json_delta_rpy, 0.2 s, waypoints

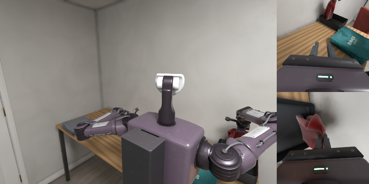R 771 -217 238, 69 8 -72, 71 8 70, 7. L 385 336 242, 61 -67 -42, -74 -67 0, 29. Base. Camera -453 -280 779, 73 64 -24, 65 -76 0

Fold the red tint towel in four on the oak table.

{"right": {"position": {"x": -16.5, "y": -0.2, "z": -9.3}, "rotation": {"roll": 0.1, "pitch": 0.5, "yaw": -1.2}, "grip": 0.04}, "left": {"position": {"x": 0.2, "y": 0.1, "z": -0.1}, "rotation": {"roll": 0.0, "pitch": 0.1, "yaw": 0.0}}, "base": {"forward": 0.0, "left": 0.1, "turn_left": 0.0}}
